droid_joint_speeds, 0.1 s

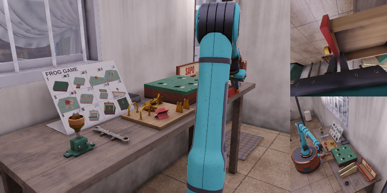R joints 16 7 104 -14 42 28, 776 -237 880, 41 -29 -87, 57 82 0, 10. Base. Camera -584 81 1224, 95 13 -28, 13 -99 -3

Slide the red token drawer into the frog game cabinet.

[-0.06, 0.12, 0.08, -0.11, -0.18, 0.17, 1.00, 0.000, 0.000, 0.00]
